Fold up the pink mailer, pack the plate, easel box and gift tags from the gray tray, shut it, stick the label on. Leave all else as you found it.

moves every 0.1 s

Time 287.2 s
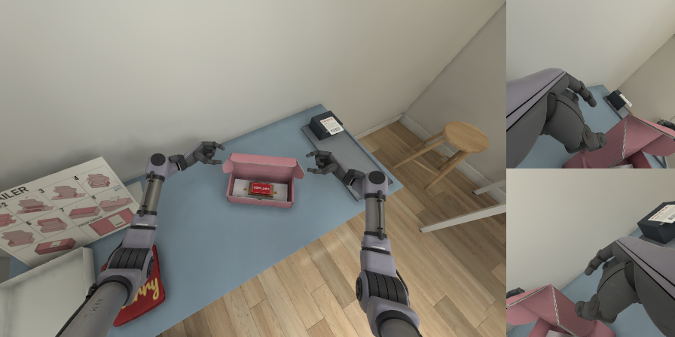C560 R557661348404526510510500600028t515517624i523576626m505543574r489540566l473538560e579640241 L467661357596526490490501401027t515483625i523424626m505457574r489460566l473462559e421642256

R492500496 L500500494
R484500491 L501500488
R481501487 L505501484
R482500487 L512500484
R482500490 L517500486
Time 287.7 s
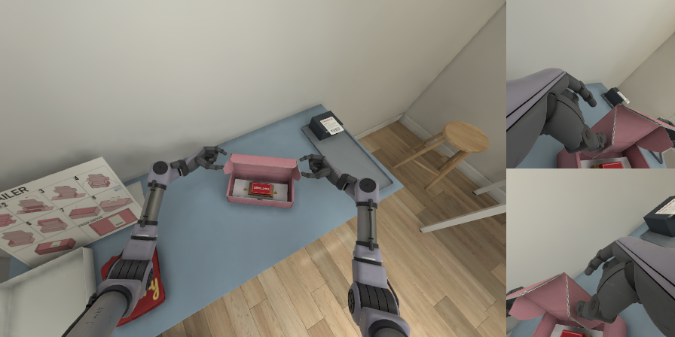C560 R549661343404526510510500599027t515517624i523576626m505543574r489540566l473538560e574645235 L471661350596526491490500400027t515483625i523424626m505457574r489460566l473462559e421646250

R480500493 L518500489
R480500498t500500501 L517500494
R482500501 L517499498
R485500505 L516499502
R488500507t500499500 L514500504
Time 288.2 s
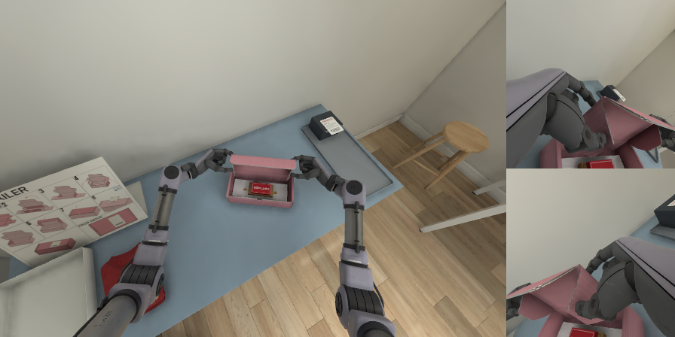C560 R540661343404526510510500600027t515517625i523576626m505543574r489540566l473538560e567648233 L480661349596526490490500401027t515483625i523424626m505457574r489460566l473462559e427648247

R493500506 L508500504
Lt500499499
hold
hold
R499499498i500498500 L500500498i500502500
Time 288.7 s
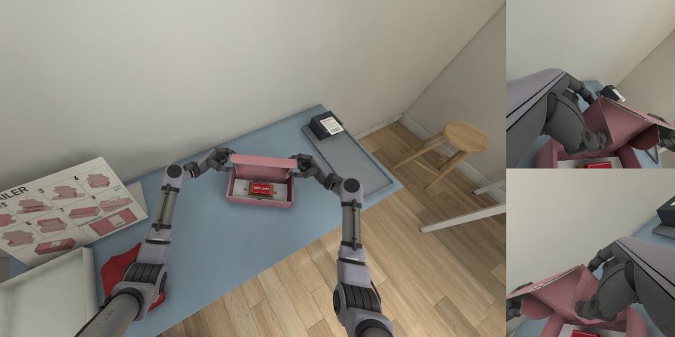C560 R539661344404526510510500600028t515517625i523576626m505543574r489540566l473538560e566647235 L481661349596526490490500401027t515483624i523424626m505457574r489460566l473462559e429648248

R499498496i499494500 L499499496t500496501i499505500
R499499498 L500499498t500493501i499506500
R499500502i499494500 L502499502t500491501i499506500
R499499505t501501500i500498500 L502499505t501495499i500506498
R499499504t501509499i499492498m500500499r500500499l500500499 L501500504t502486496i499515495m500500497r500500498l500500498
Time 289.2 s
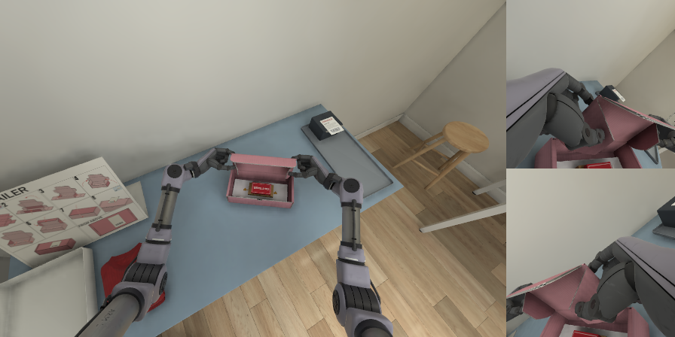C560 R539660344404526510510500600025t515516625i522569626m505543574r489540566l473538560e565647235 L481660350596526490490500401018t515477625i522431625m505457574r489460566l473462559e429648248

R499501501502500500500m500500497r500500498l500500498 L501501500502500500500t503477492i498524491r500500497
R500502497504500500500t501509499i500492498r500500497l500500497 L500502497504500500500t502478493i498523492m500500497l500500497
R500504494507500499500t501507499m500500497r500500497 L499503494507500499500t502480494i499520493m500500497r500500497
R499505492510500499500t500506499i499495499m500500497r500500497l500500498 L499504491510499499500i499516494m500500497r500500497l500500498
R499506490513500499500r500501498l500501498 L498507489513499499500t501487496i499513496m500500497l500500498
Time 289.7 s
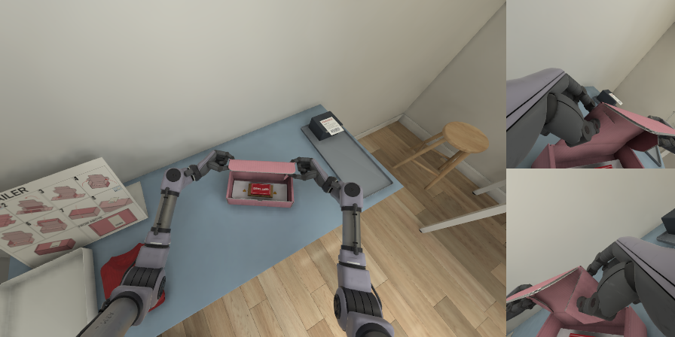C560 R538662342404526513510487599015t515524624i522563624m505543569r489540561l473538556e566648232 L482661347597525494491514401000t516462621i521447621m505456569r489460561l473462555e428649245

R499507488516500499500i500496499 L497509488515500499500t499492498i499508498m500500497r500500497l500500498
R499509487517500498500t500505499i500495499 L498512487516501499500t498497500i500503500m500500497l500499498
R498511487518500498500t499505499i499493498 L498514487518501499500t497501500i500500501m500500497r500499497l500499498
R498512488518500498500t499506499i499492498 L499514488518500498500t497504501i500499500m500500497l500499498
R499513490518500498500t499506499i499491497 L499513489518500498500t498505501i500498500m500499498r500499499
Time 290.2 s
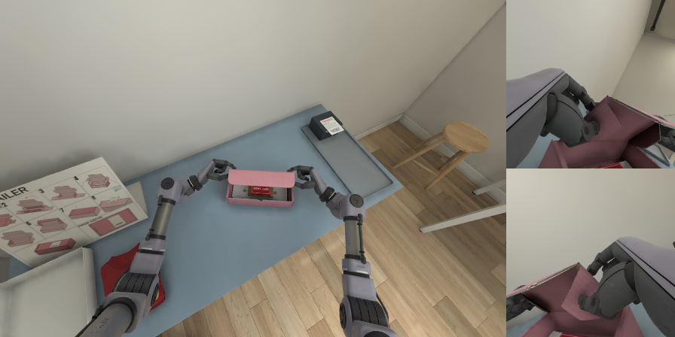C560 R538666336405523521509455589010t515528623i522562625m505543569r488541561l473539555e569650227 L481666341597523502491544411001t514465623i521443624m505456564r488459557l473461552e425650241

R499513491517500499500t500507499i499489497 L499512491518500498500t499504501i500498500m500499500l500499500
R499513491517500499500t500507499i499488496m500501499r500500499 L499512492518500498500t500501501i500500501m500500503r500500502l500500502
R499514492516500498500t500507499i499487496l500500499 L499512493516500498500t501500501m500501504r500500503
R499514493512500498500t500508498i499486495m500501498r500500498 L499511494512500499500t501500500i500501500m500501504r500501504l500501503
R500509496507500499500t500509498m500500497r500501498l500501498 L500506496507500499500m500500504r500501503l500501503
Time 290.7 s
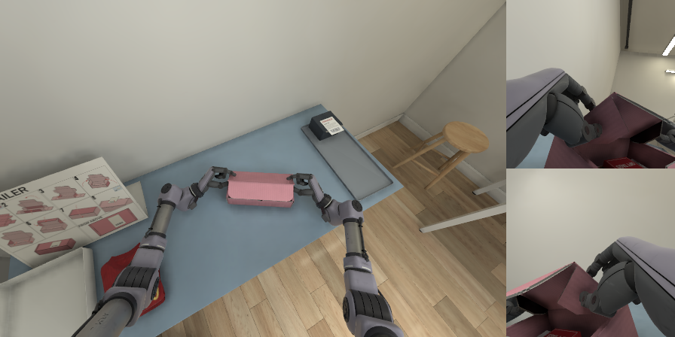C560 R537671333406519527508433574005t515531623i522559624m505544567r488541560l473539554e571648230 L480672338598520508493567426005t515469624i521441625m505457568r488459560l473461554e424649245

R500505498t499505499i499491498m500500497r500501498l500501498 Li500499500r500501503
Rt500501500i500495499m500500497r500501498l500501498 Lt501500500m500500503l500500502
Rt499498501i500497500 Lr500500502
Rt499497501i500498500m500501500 Lt501502501i501494501m500500504r500500504l500500503
Rt499497501i500499500m500500502r500499501l500499501 Lt501502501m500500503r500500503
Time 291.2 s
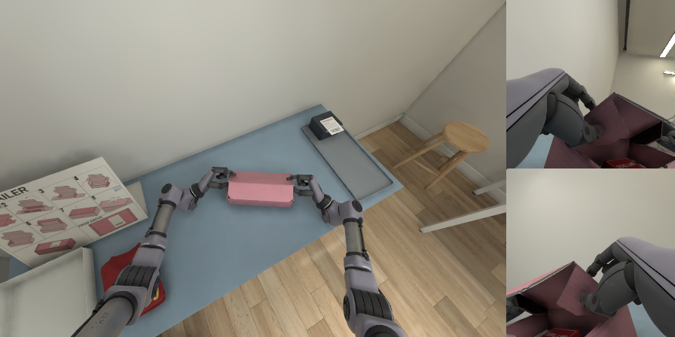C560 R538672332406519528508431572008t514530624i522561626m505545564r488542557l472540552e571648231 L480672338598519508493568427009t515471624i522437626m505457573r489460565l473462559e425649245

Rt500497500m500499503r500499503l500499502 L500501500t500502500
Rt500497500i500498499m500499504l500499503 L500501500t500501500i500499500
Rt501497500i500498499m500499504r500499503l500499503 Lt500501500
Rr500499503l500499503
Rm500500503
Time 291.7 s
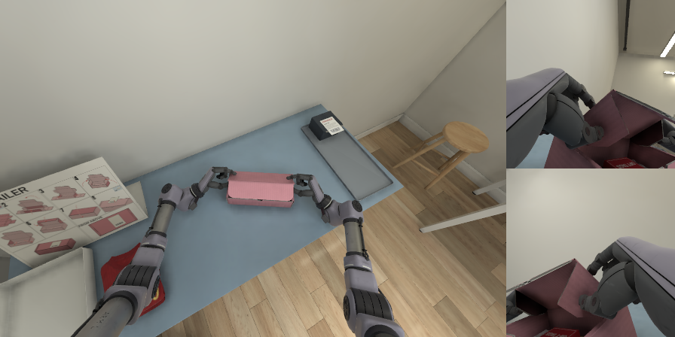C560 R538672332406519528507431572012t514527624i522564626m505543569r489541562l473538556e571648231 L480672338598519508493568427012t515473625i522435626m505457574r489460566l473462560e425648245

Rr500500502
Ri500496499l500500501 Lt500499500
Ri500495499 L500500500t500501500i500498500
R499502500t501501501i500494499 L500498501t500505500i500494500
R499503501t501501500m500500499r500500499l500500499 L499497501t500510500i501491500
Rt500501500 L496497502t501514499i501490500
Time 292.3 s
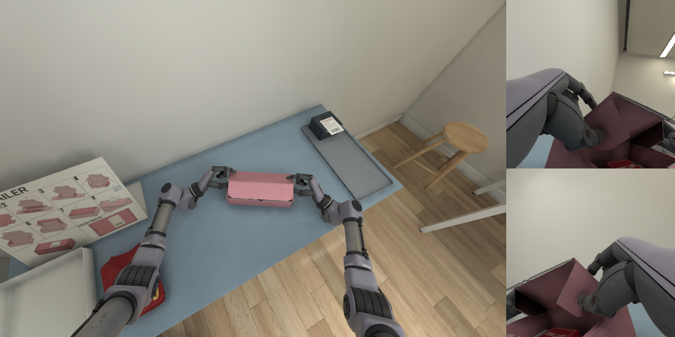C560 R538672333406519527507431572012t515527624i522564626m505544571r489541563l473538557e571647232 L480672338598519508493568427023t515480625i523428626m505457574r489460566l473462560e424648245

Ri500495499 L492497502t501516499i501489500
R498502500t499499500i500496499 L485495502t501517499i501489500
Rr500500501 L477493501t500515499i501489500
Rm500500501l500500501 L470492501t500506500i501491500
R499502500i500497499 L470492501498500501500t499500501
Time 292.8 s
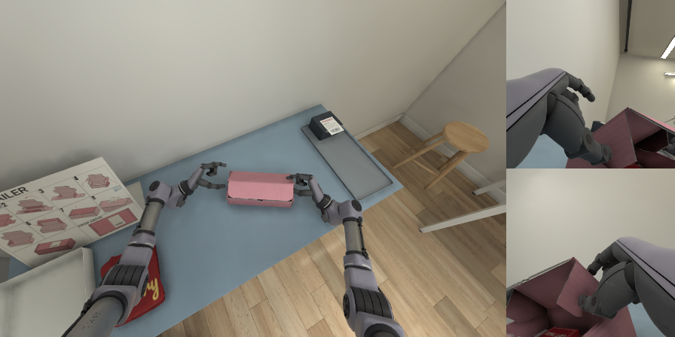C560 R538672333406519528507431572013t514526624i522564626m505544571r489541563l473538557e571647232 L469668339598519508493568427050t515500624i524412626m505457574r489460566l473462560e418647246

Rm500500502r500500501 L482494498491499503500t499497501
Rt501500500l500500501 L494496494485498505500t500497501
Rr500500501 L499496492483498505500
L499495493483497505500t500499500
Rt500501500i499494498 L499495494483497506500
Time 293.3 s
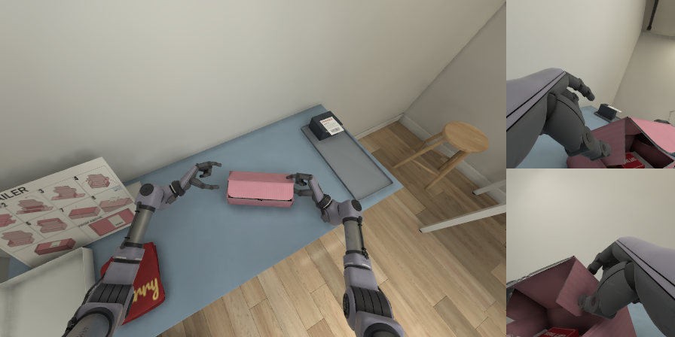C560 R538672333406519527507431572013t515526624i522565626m505544572r489541564l473538558e571647232 L465666336595530505491544411048t515497625i524411626m505457574r489460566l473462560e411648235

Rt500502500i499493498m500500499r500500499l500500499 L500496493483497505500
Ri499492498m500500498r500500498 L500496494482497505500
Rt500504499i499489497m500500497r500500497l500500498 L500497494482498505500
Ri499491498m500500497r500500497l500500498 L500496494483498505500
Rt500502500i499492498m500500497l500500498 L500497494483497506500
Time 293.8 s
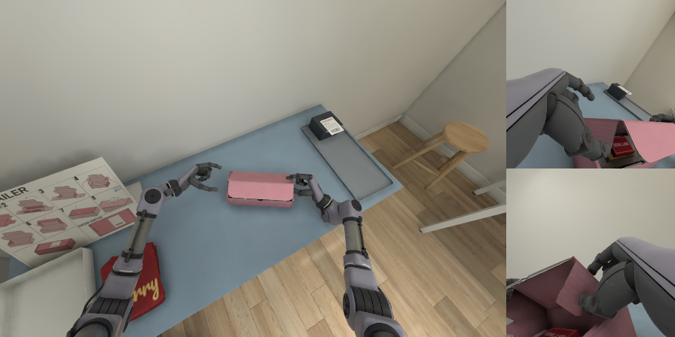C560 R537672333406519528507431572011t514527624i522564626m505544569r489541561l473538556e571647232 L465664333592540497492512401048t515497625i524411626m505457574r489460566l473462560e411650228

Rt500501500i499494498r500501498l500501498 L501497495483497506500
Ri500495499r500501500l500501499 L502497496482498506500
Rt501500500m500500501r500500501 L503497496482498505500
Ri500496499m500500502r500499502l500500502 L508496496484497505500
Rm500500503r500499502 L519495495485498505500
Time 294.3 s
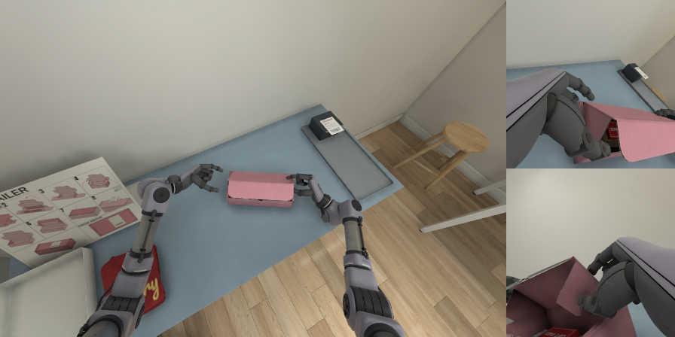C560 R538672333406519528508431572012t515527624i522564626m505544569r489541561l473539555e571647232 L468662330588547488498479402048t515497625i524411626m505457574r489460566l473462560e417652230

Ri500497499r500500502l500499502 L527496495488499504500
Rt500499500m500500502r500500502l500499502 L527498497491499503500
L522502498494499502500
Ri500495499m500500502r500500501 L516505498497500501500
Rt500501500i499493498m500500501 L511507497
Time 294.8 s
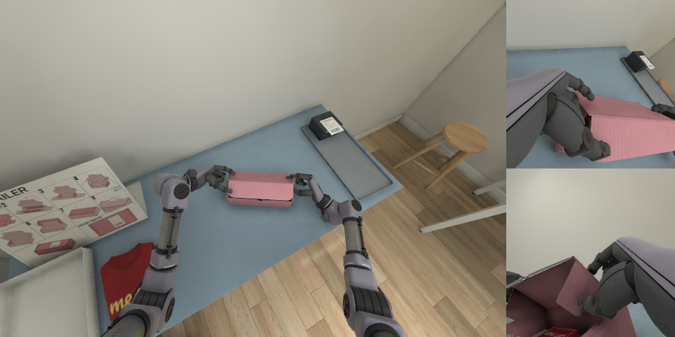C560 R538672333406519528507431572013t515526624i522565626m505544571r489541563l473538558e571647232 L479663328586548483500467406048t515497625i524411626m505457574r489460566l473462560e435654233

Rt500503500i499491498m500500499r500500499l500500499 L509507498
Ri499492498m500500497r500500498l500501498 L507507498
Rm500500497r500500497 L504504499
Rt500501500i500494499l500501498
Ri500496499l500500499
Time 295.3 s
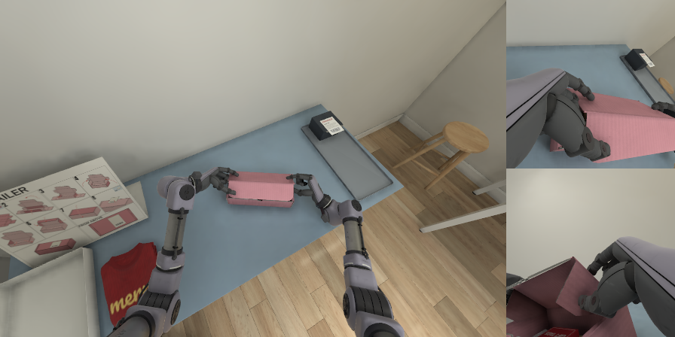C560 R538672333406519528507431572012t514527624i522564626m505544569r489541561l473539555e571647232 L483665328586548483500467406048t515497625i524411626m505457574r489460566l473462560e439655232

Rt501500500m500500501r500500501l500500501
Rr500500502
Ri500497499m500500502 L500502500503500500500t500497500i500503500
Rr500500502l500499501 L500504500508500500500t500493500i499506500
Rm500500502l500499501 L500505500509500500500t500499500i499509500
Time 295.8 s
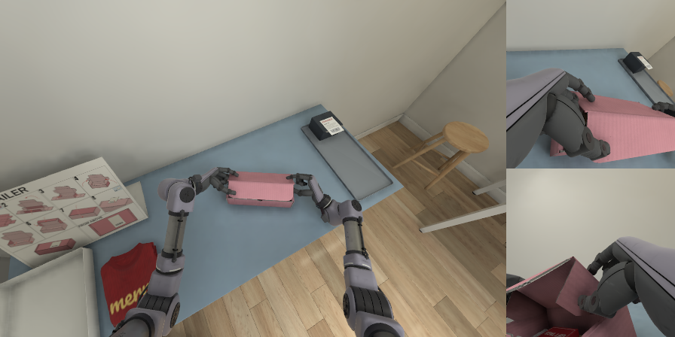C560 R538673333406519527507431572013t515526624i522564626m505543571r489541563l473538557e571647232 L482666328586549487500474403044t515495624i524415626m505457574r489460566l473462560e439655230

L500505500509499500500t500502500i499511500
Rt500499500r500500501l500500501 L500504500509499499500t500498500i500501500
Rm500500501 L501504500509500499500t500490500i500502500m500500499r500500499l500500499
L501504500509500500500t500487500i500503499m500500498r500500498l500500498
Rt501501500 L500504501508500500500t500490500i500505499m500500498
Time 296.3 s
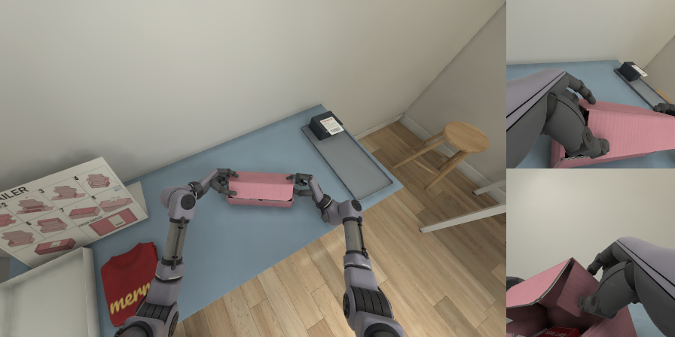C560 R538673333406519527507432573014t514525624i522564626m505543573r489541564l473538558e571647232 L483668329586550496500491400038t515491625i523420626m505457572r489460565l473462558e439656225

Ri500496499 L500504501508500499500t500492500i500506500m500500498r500500498l500500498
Rt501502500m500500499 L500504501508499499500t500492500i500507500
Rr500500499l500500499 L500504501508499500500t500491499i500508499
L500504501508500500500t500489499i500509499m500500499r500500499l500500499
Rt500501500i500497500m500500499 L500504502509500499500t500487499i499510499m500500498
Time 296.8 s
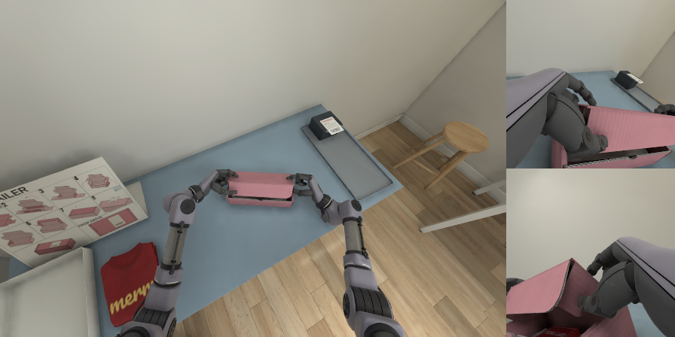C560 R537673333406519527507432573013t514525624i522563626m505543572r489541563l473538557e571647232 L483669330587549504500507400031t516487624i523425625m505457571r489460563l473462556e438656222

Ri500498500 L500504502509499499500t500487499i499511498r500499498
L500503501508499500500t500485498i499512497l500500499
Rm500500501r500500501l500500501 L500503501507500500500t500484498i499513497m500500499
L500503501505500499500t500484497i499514497m500500498r500500499l500499498
Rt501501500 Lt501485497i499514497m500500497r500500498
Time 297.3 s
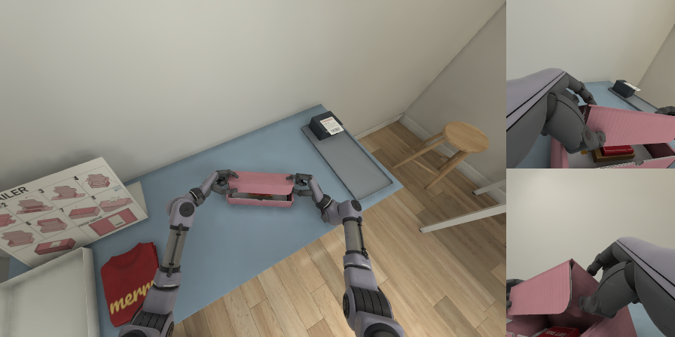C560 R537673333406519527507432573013t514525625i522563626m505543572r489541564l473538558e571647232 L483670331587547510501519402023t515481624i523429625m505457568r488459561l473462555e437657220

Rm500500501 Lt500488498i499511498m500500497r500499497l500499498
Lt500492499i500507499m500500497l500499498
Lt500496500i500503500m500499498r500499498l500499498
R500499501t500501500i500499500 Lt500497500i500502500l500500499
R500498502t500499500i500501500m500500499 Lt499498500i500501500m500500502r500501501l500501501
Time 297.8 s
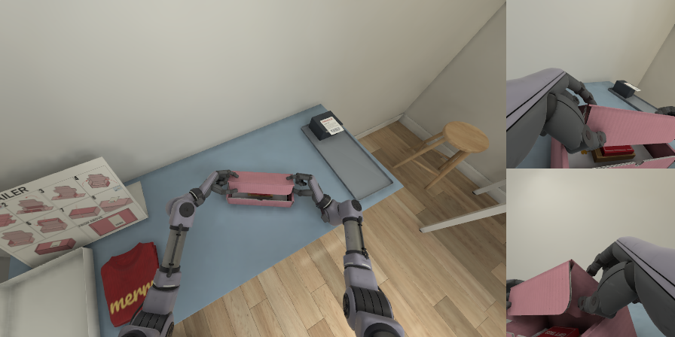C560 R538673333406519527507432573014t514524625i522562626m505543573r489541564l473538558e571647233 L483670331588547511502520402025t515482624i523428625m505456564r488458557l472460552e437657220

R502497502 Lt499498500i500501500m500500503r500501503l500501502
R505496502i500502500 Lt499498500i500501500m500500504r500501504l500501503
R512495501t501500500i500502500 Lt499499500i500501500m500500504r500501503l500501503
R519494500t500499500i500503500 L500502501i500501500r500501503l500501503
R526494498t501496500i501506500m500500501 Lm500500503
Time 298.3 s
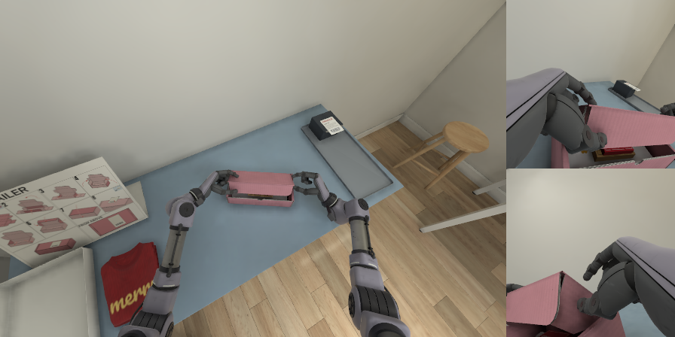C560 R544670333406519527507432573018t514522625i522566626m505543572r489541564l473538558e575646233 L483670331588547511501519402027t516484625i523426626m505456570r489460562l473462556e436657220

R532493496i501507500r500500501l500500501 Li500501500r500500502
R526495497t501499500m500500502 Ll500500501
R511497499t501502500i500502500r500499501 Lm500500501r500500501
R500499500l500500501 Ll500500501
Rr500500501 Lr500500501
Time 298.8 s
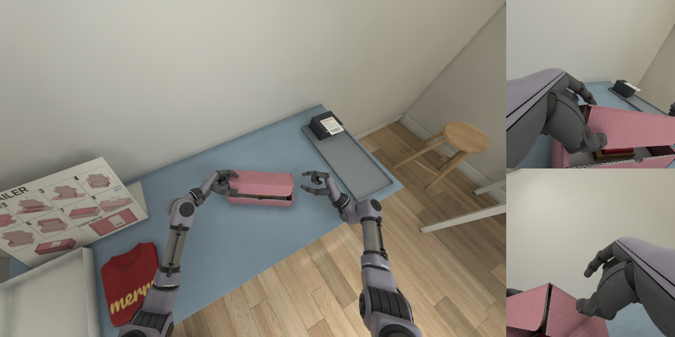C560 R552668332406519527507432573022t515521625i523572626m505543574r489540565l473538559e580644232 L483670331588547511501519402028t516484625i523426626m505456572r489460564l473462558e437657220

Lm500500501l500500501
L499503500504500500500
L499506500508501500500
L499508499509501500500
L499508498509501500500
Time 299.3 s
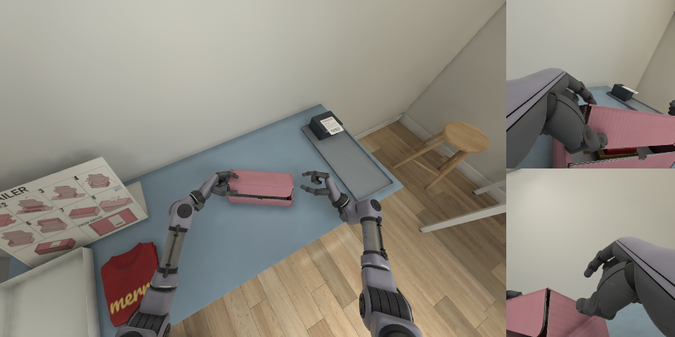C560 R552668332406519527507432573021t515521625i523572626m505543574r489540566l473538560e580644232 L483672331588546514501528404028t516484625i523426626m505456573r489459565l473462559e435656219

L500508498508500500500
L500507498507500499500
L500507497507500499500
L499507497506500500500
L499507497505500500500
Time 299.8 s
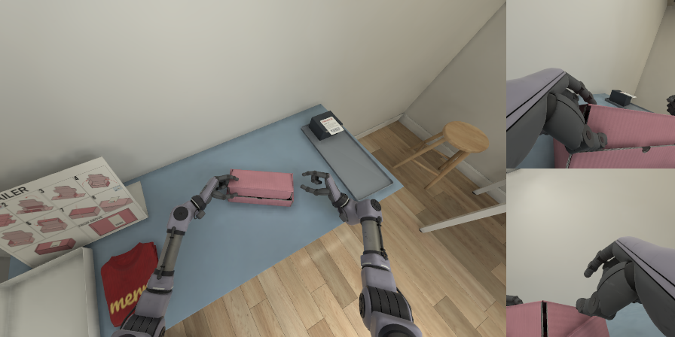C560 R552668332406519527507432573021t515521625i523572626m505543574r489540566l473538560e580644232 L482675329588543520501541409028t516484625i523425626m505456573r489459565l473462559e432656218

L500507497504500500500
L500505498503500500500
hold
Lt499496499i500505499
Lm500500499r500500499l500500499
hold
L500500499496501500500t499499500i500502500
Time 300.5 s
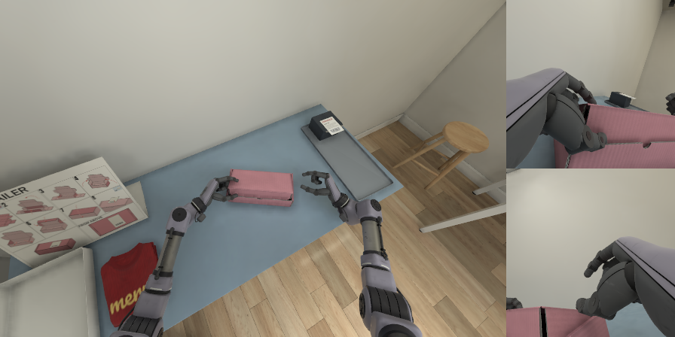C560 R552668332406519527507432573021t515521625i523572626m505543574r489540566l473538560e580644232 L482677329588542522501545411028t516484624i523424626m505456572r489459564l473462558e430656217

L499499498491501501500t500500501i500500501m500500501r500500501l500500501
L499498497486501502500t500501500i500499500m500500501r500500501l500500501
L499497496483501501500
L500498495483500501500t500502500
L500499494484500502500t500503500i500501500
